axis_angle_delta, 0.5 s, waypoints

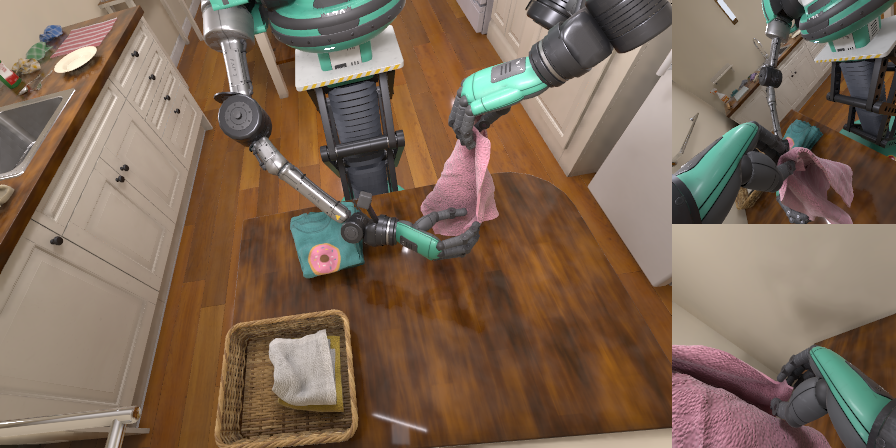R 508 181 985, -31 95 -1, 95 31 1, 24, tips 15 27 124, 21 66 125, 4 66 125, -12 67 122, -28 69 110. L 446 189 1157, -5 -10 -99, 35 93 -11, 0, tips 21 -44 122, 22 -59 127, 4 -52 125, -13 -48 122, -27 -50 109. Base. Camera 853 16 1556, -56 -13 -82, 7 98 -20

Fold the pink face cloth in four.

right position: 0.9 -0.9 0.1; gripper: 2.7; thumb: 0.0 0.0 0.0; index: -0.1 0.4 0.1; middle: 0.1 0.0 -0.1; ring: 0.0 0.1 0.0; little: 0.0 0.0 0.0
left position: 0.0 0.0 0.0; thumb: -0.1 -3.0 -1.7; index: -0.3 2.5 -1.1; middle: 0.1 0.9 -0.5; ring: 0.0 0.0 0.0; little: 0.0 0.0 0.0
